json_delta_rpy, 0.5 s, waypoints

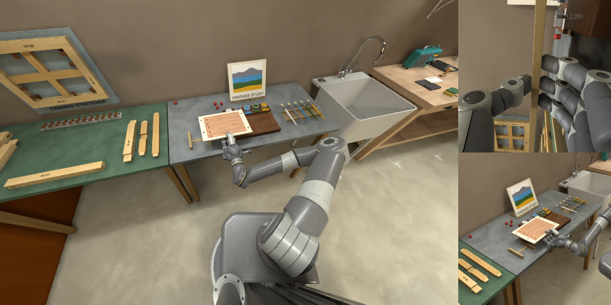R 618 175 98, 96 27 4, 3 1 -100, 4, tips 0 -13 172, 30 14 176, 0 14 176, -30 14 176. Base. Camera 13 158 777, 58 1 -81, 2 -100 0

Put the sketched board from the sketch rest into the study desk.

{"arm": {"position": {"x": 65.5, "y": -188.5, "z": 0.8}, "rotation": {"roll": 0.1, "pitch": -0.5, "yaw": -0.2}, "grip": 0.00, "thumb": {"thumb_x": 0.0, "thumb_y": 33.0, "thumb_z": -22.0}, "index": {"index_x": 0.0, "index_y": -17.8, "index_z": -7.2}, "middle": {"middle_x": 0.0, "middle_y": -16.8, "middle_z": -6.4}, "ring": {"ring_x": 0.0, "ring_y": -17.8, "ring_z": -7.2}}}
